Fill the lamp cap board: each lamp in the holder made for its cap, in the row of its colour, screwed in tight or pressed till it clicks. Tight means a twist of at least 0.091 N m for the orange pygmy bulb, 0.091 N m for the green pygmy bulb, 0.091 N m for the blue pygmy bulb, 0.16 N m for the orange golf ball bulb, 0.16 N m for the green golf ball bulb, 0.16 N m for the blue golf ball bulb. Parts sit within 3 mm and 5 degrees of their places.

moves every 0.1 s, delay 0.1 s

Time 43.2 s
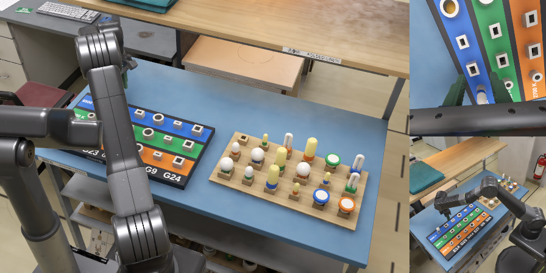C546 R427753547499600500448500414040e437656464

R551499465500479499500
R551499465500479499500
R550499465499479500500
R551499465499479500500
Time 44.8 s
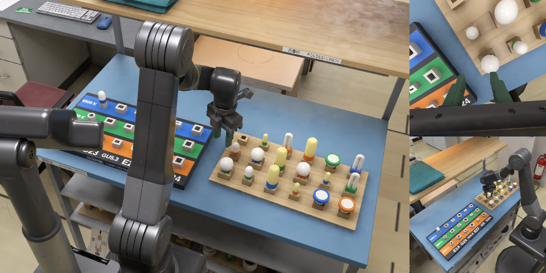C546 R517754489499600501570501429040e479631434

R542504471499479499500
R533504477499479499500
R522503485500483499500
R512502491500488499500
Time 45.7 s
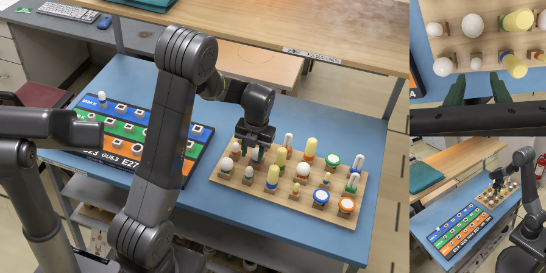C546 R536757477500600500592500461040e491631431

hold
R498500500
hold
hold
hold
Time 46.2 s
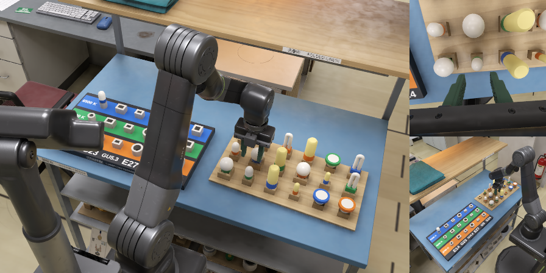C546 R536757477500600500592500461040e490631431

R498511499
R497523499
R498534500
R500539500500500500500
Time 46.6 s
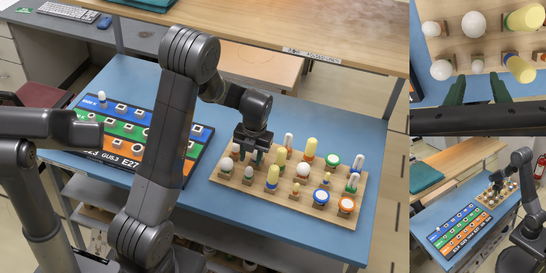C546 R535764477500600500592500461040e492633434

R500533499
R499522499
R499512499
R499506499500500500460
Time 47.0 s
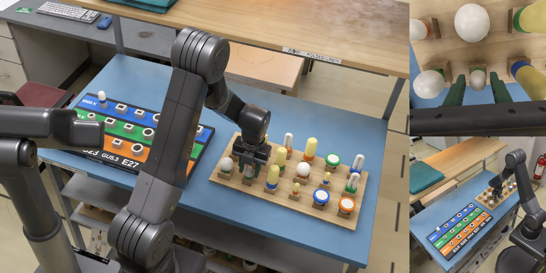C546 R536777477500600500592500461040e497640443

hold
hold
hold
R500497500
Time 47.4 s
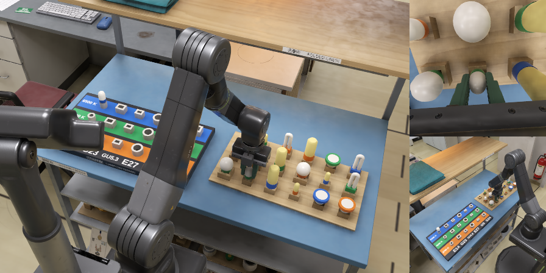C546 R535778477500600500592500461025e498641444

R500489500
R499478499500499500500
R499466499500492500500
R497457500500483500500
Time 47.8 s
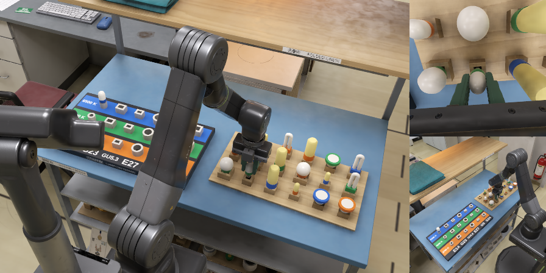C546 R536771477500600500593500463025e496639441

R484455507500473500500
R469459515500465500500
R456472521500461500500
R449486525500461500500
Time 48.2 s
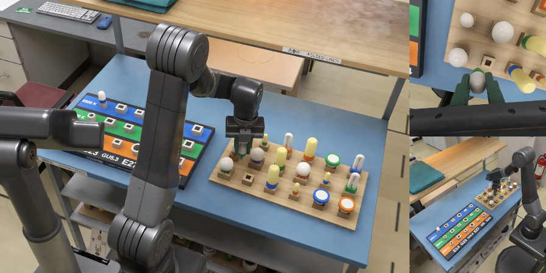C546 R527753481500600500600500507025e486630431

R445495527500461500500
R444498527500461501500
R444500527500462501500
R445500527500462501500
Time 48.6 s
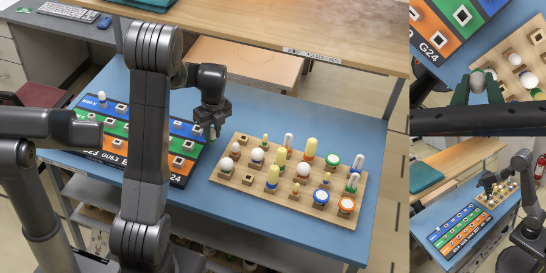C546 R502751492500600499579500562025e475629431

R444500527501461501500
R444500527501461501500
R444500527500461501500
R445501527500461501500
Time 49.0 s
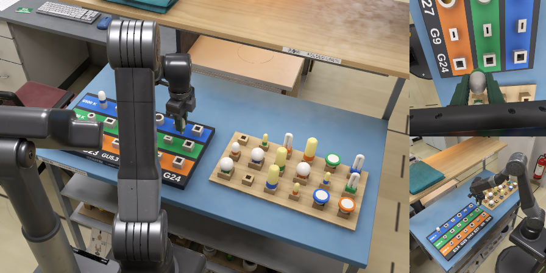C546 R478751504500600500531500595025e464630436

R445500527501462501500
R445500527501462501500
R445500526500461500500
R445500527500461500500
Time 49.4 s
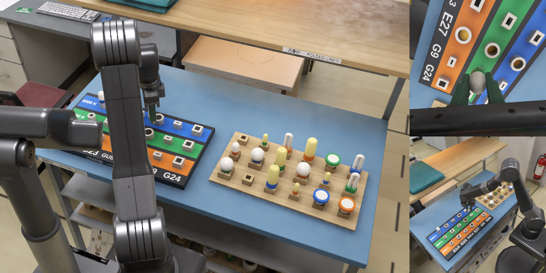C546 R453751516500600500472500596025e454634442

R445501527501461501500
R445501526501461501500
R446502526500462501500
R446503526500462501500
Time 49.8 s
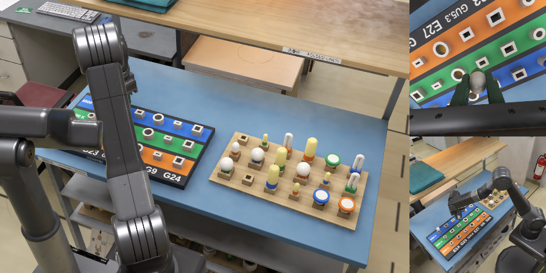C546 R429751527501600500423501564025e442641449

R446504526501461501500
R447504526501461501500
R455504522500461501500
R465504517500463500500
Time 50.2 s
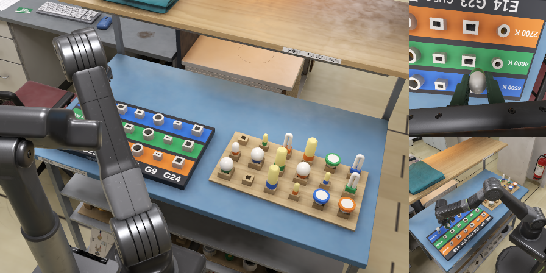C546 R405754539500600500400500510025e429653457

R477502511501470501500
R486501506501478501500
R495500502500488500500
R499500499500497500500
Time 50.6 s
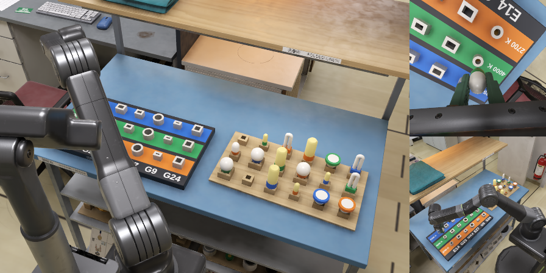C546 R395755543500600500405500469025e423660461

hold
hold
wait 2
R502498499
hold
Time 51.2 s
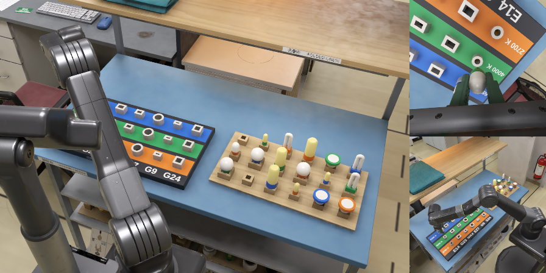C546 R395755543500600500405500469025e422661462

hold
R501499498
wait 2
R500505500
R500511500
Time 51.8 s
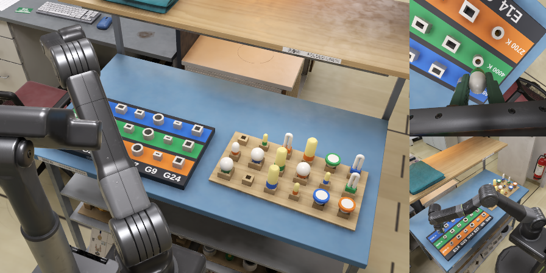C546 R396755543500600500405500469025e423660461

R500517500
R500520499
R501521498
R501518498
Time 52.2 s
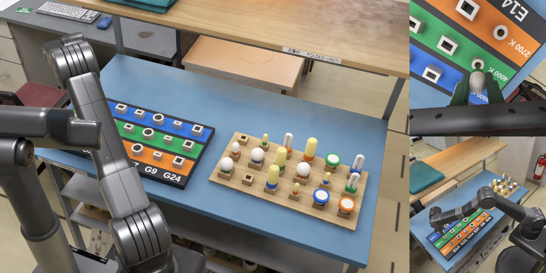C546 R395763543500600500405500469025e421664464

R501513499
R500509499
R500506499
R500506498
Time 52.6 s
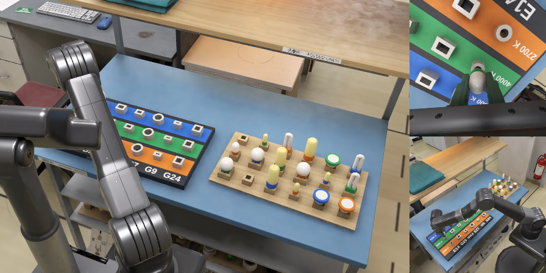C546 R395769543500600500405500469025e420666465

R501506499
R501506499500503500500
R501503499500521500500
R501501498500541500500
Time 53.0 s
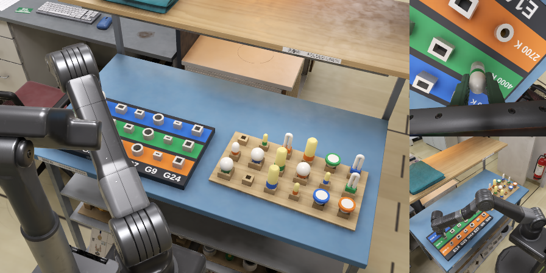C546 R395772543500600500403500475025e420668466

R501501498500551500500
R501501498500552500500
R501501498500552500500
R501501498500553500500
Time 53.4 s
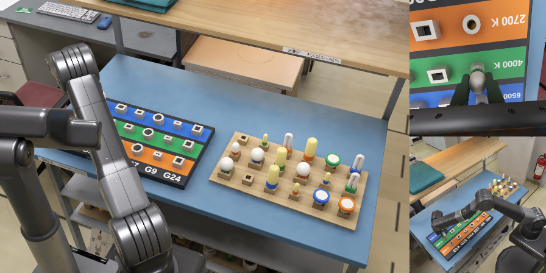C546 R395772543500600500411500546025e420668466

R501501498500553500500
R501501498500553500500
R501501498500552500500
R501501498500552500500
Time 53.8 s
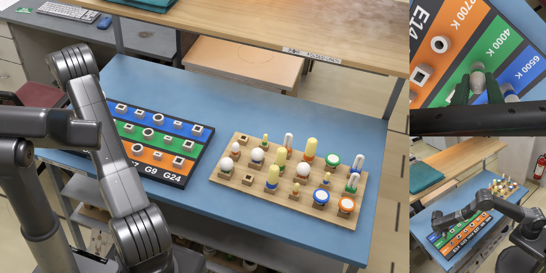C546 R396772543500600500471500596025e420667466

R501501498500553500500
R501501498500553500500
R501501498500552500500
R501501498500552500500
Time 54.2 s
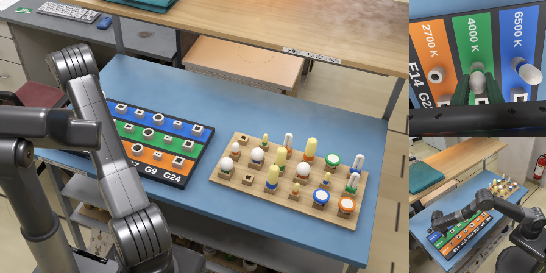C546 R396772543500600500555500583025e420667466

R500501498500553500500
R500501498500553500500
R500501498500552500500
R501501499500552500500
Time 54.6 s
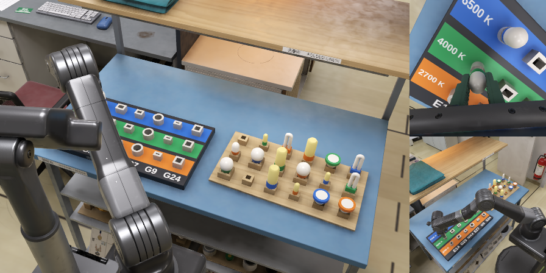C546 R395772543500600500596500529025e420667466

R501501499500553500500
R501501499500553500500
R501501499500553500500
R501501499500552500500
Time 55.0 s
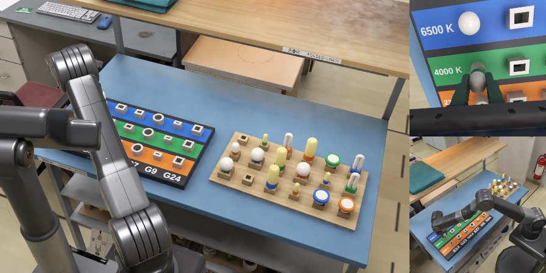C546 R395772543500600500583500444025e420668466

R501501499500552500500
R501501499500553500500
R501501499500553500500
R501501499500552500500
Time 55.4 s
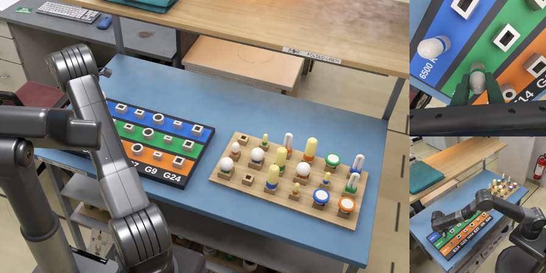C546 R395772543500600500529500404025e420668466

R501501499500552500500
R501501499500553500500
R501501499500553500500
R501501499500549500500
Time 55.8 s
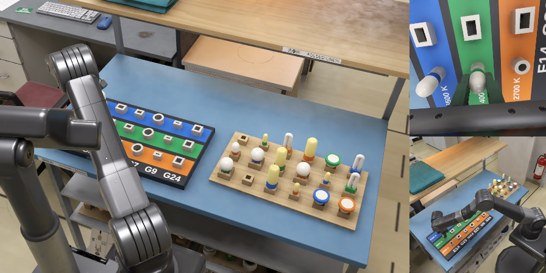C546 R395772543500600500452500412025e420668466

R501501499500531500500
hold
R501501498500502500500
hold
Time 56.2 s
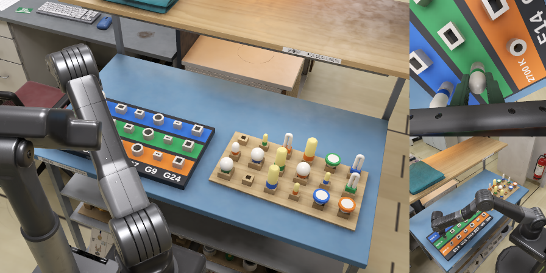C546 R395772543500600500424500435025e420668466

R501501498500500500510
R501501498500500500509
hold
hold
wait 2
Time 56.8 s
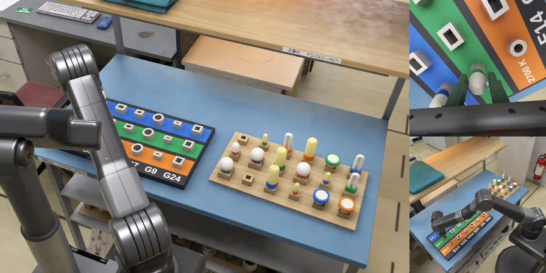C546 R395773543500600500424500435034e420668466

R501499499500497500500
R501499499500477500500
R501499499500456500500
R500498499500447500500
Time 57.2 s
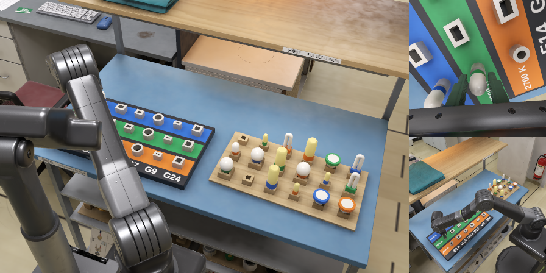C546 R395773543500600500441500419034e420668466

R500498499500445500500
R501499498500445500500
R501499498500445500500
R500498499500445501500
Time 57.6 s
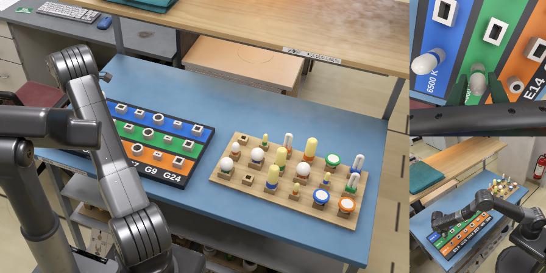C546 R396773543500600500520500402034e420668466

R500498499500445501500
R501499499500445500500
R501499499500445500500
R501499499500445500500
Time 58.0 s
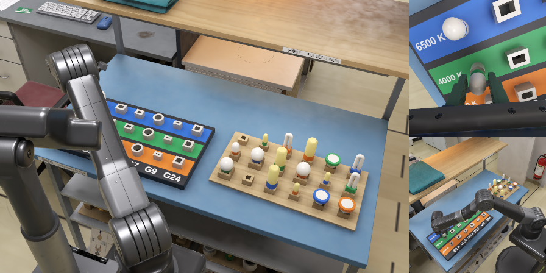C546 R395773543500600500586500449034e420668466

R501498498500445500500
R500498498500445500500
R500499499500445500500
R501499499500445500500
